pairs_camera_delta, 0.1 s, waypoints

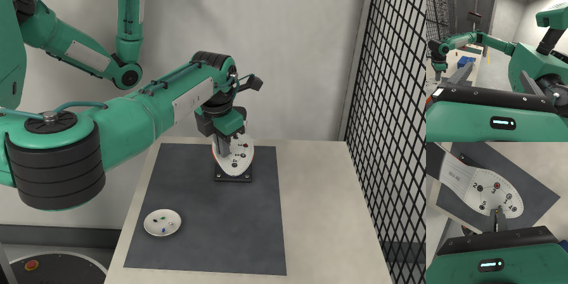R 22 17 934, 11 71 70, 61 50 -61, 4. L -255 -393 988, -17 61 -77, -98 -17 9, 110. Camera 713, -1 -83 -56

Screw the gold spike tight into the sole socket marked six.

R: position x=+1 y=+0 z=+0 rotation rx=+4.7 ry=+28.0 rz=+27.8 grip=-4 | L: position x=+1 y=+0 z=+1 rotation rx=+0.1 ry=+0.0 rz=+0.1
